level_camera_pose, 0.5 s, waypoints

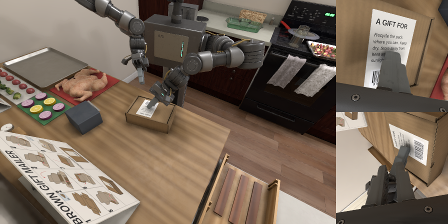R -99 477 676, 18 52 -83, 16 82 55, 12. L -54 558 589, -60 80 -6, -77 -56 31, 0. Base. Camera 642, 5 71 70, 100 -6 0
R475619419518552417516582555012 L487640397440580494423444531000 B500500500

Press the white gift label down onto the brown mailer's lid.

L489639406440580494423444531000
